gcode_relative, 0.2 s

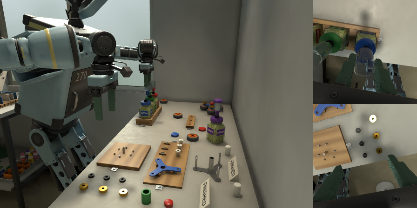R 388 -392 264, -1 1 -100, 0 -100 -1, 80. L 353 209 229, 1 0 -100, -5 -100 0, 33. Base. Camera 706 -1026 494, -23 93 -28, 97 24 0

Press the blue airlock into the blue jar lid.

T2 G91 G1 X-6.2 Y-2.9 Z-6.4 A0.0 B0.0 C0.0 S22.5
